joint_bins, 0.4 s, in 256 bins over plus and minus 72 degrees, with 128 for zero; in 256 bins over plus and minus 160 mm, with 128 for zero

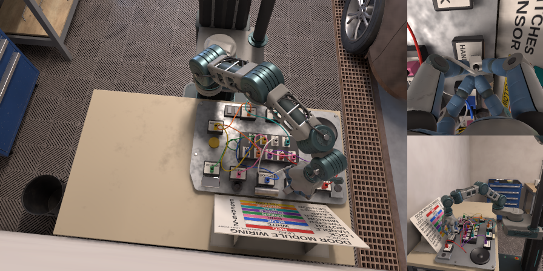R joints 10 -57 49 58 11 75 84, 582 311 82, 1 -6 -100, 68 -74 5, 11, tips 0 -20 157, 24 0 158, 0 10 152, -11 0 152. Torso joints 593. Base. Camera 830 6 1074, -38 -3 -93, -11 99 1

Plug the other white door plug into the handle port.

129 127 128 129 127 127 129 0 128 130 127 125 128 126 128 125 126 131 128 126 128 128 128 128
